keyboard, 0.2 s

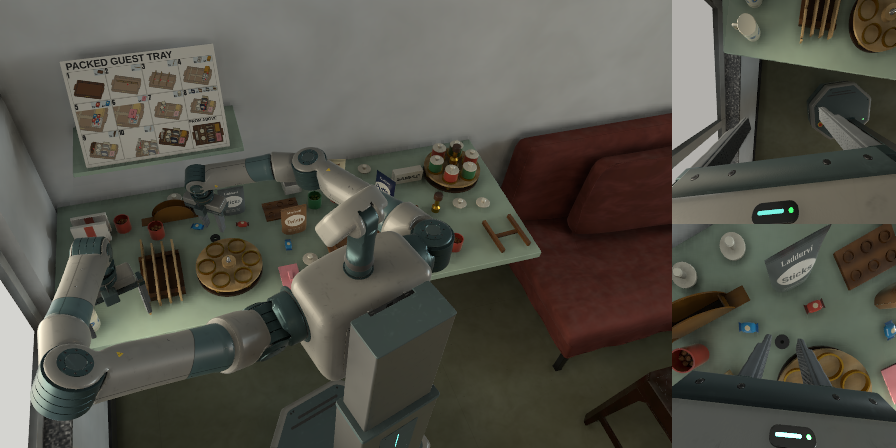R -347 1494 1292, 6 98 16, 94 0 -34, 46. L -482 1268 785, 0 100 0, 84 0 54, 128. Base. Camera 1558, 3 75 66, 100 -4 0

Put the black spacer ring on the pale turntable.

R> f2
